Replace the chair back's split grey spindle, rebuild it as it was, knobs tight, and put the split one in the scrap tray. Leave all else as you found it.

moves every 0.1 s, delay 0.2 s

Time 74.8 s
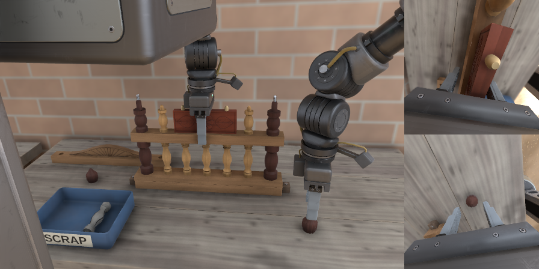C524 R555608392500600500474500403052e593494370 L497585438500600500487500401055e445486427

L500477500
L499469500
R500500500 L499464500
L500461500
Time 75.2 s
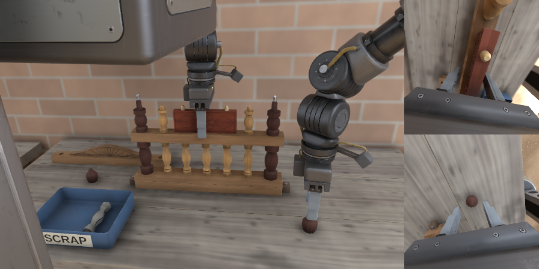C524 R555608392500600500474500403052e593494370 L497578438500600500487500401055e444483429

L499461501500500500500e495470508
L496463503500500499500e492465509
L488468508499500497505e480469514
L475471519498500495500
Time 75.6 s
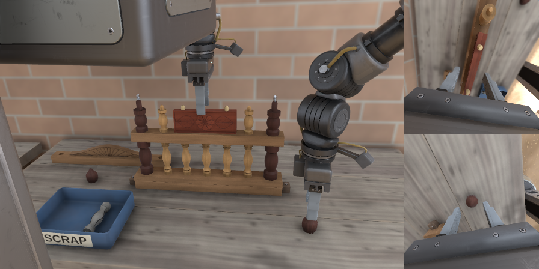C524 R555608392500600500474500403052e593494370 L497563438501600500487500401055e441472432

L463479528497500494500
L456486534498500494500
L454497534498500496500
L453505534
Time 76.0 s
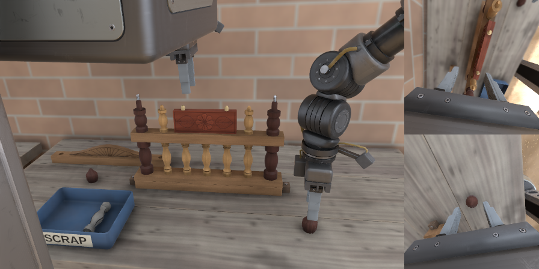C524 R555608392500600500474500403052e593494370 L484552448508600498487499401060e422461441

L454513532
L454520529500500502500e471506506
L454525527501500504500
L452528525501500504500
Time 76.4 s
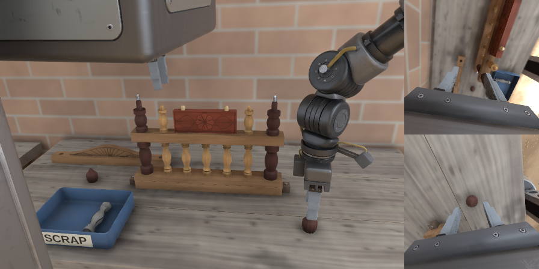C524 R555608392500600500474500403052e593494370 L467555460510599497487498401060e408463444

L453530522501500504500
L454531519501500503500
L454532516501500503500
L454533514501499503500
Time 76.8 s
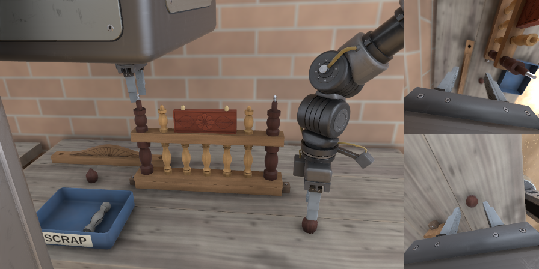C524 R555608392500600500474500403052e593494370 L448567469504600498487498401060e399467445

L456536512502500502500
L458540510e483522497
L463542508501500501500
L470544506
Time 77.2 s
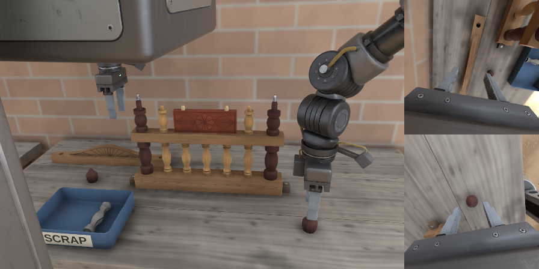C524 R555608392500600500474500403052e593494370 L430581474501600499487499401060e390475444

L480542503
L489534501501500500500
L497521501
L500510500
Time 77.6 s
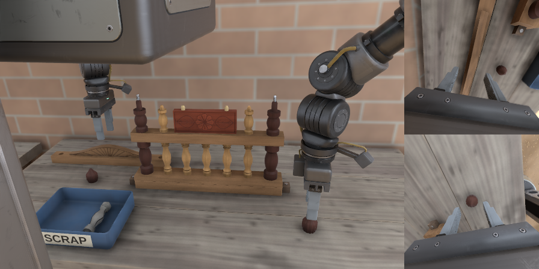C524 R555608392500600500474500403052e593494370 L419600476500600499487499401060e388489441

hold
hold
hold
L501504500
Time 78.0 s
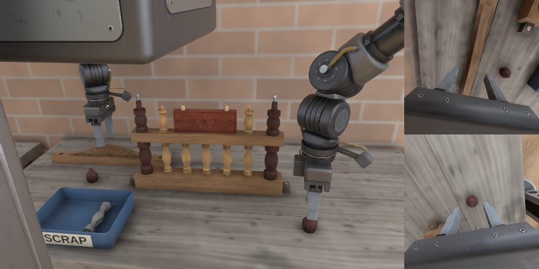C524 R555608392500600500474500403052e593494370 L419602476500600500487500401060e389491441

L502511499
L501521499
L501528500
L500530500
L501527500
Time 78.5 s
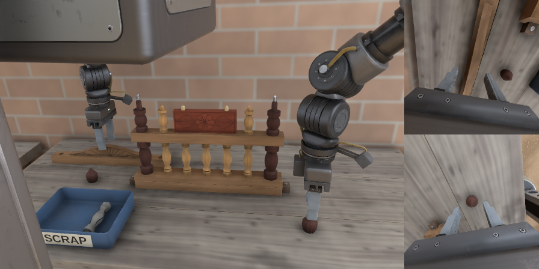C524 R555608392500600500474500403052e593494370 L419606476501600500487500401060e392495439

L499520500
L499515500
L500508500
hold
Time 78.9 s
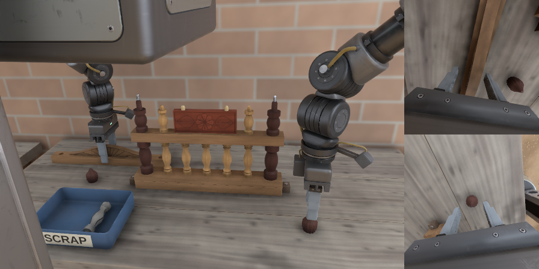C524 R555608392500600500474500403052e593494370 L419617476500600500487500401060e400505435

hold
L499500500500500501460
L499499500500499501460
L500500499500500500460
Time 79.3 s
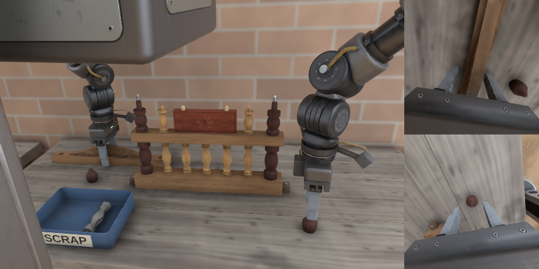C524 R555608392500600500474500403052e593494370 L419620476500600500487500401060e401507433

L500500500500500500460
hold
hold
hold
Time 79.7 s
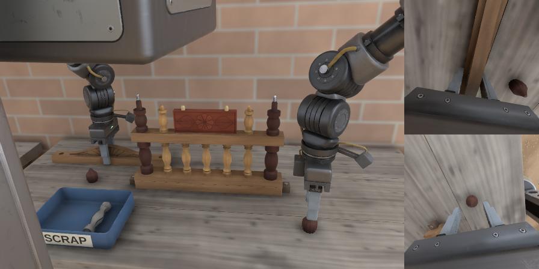C524 R555608392500600500474500403052e593494370 L419619476500600500488500401036e402507433

hold
L500491500
L500480500500500499500
L503464500501500497500
L507453496501500494500
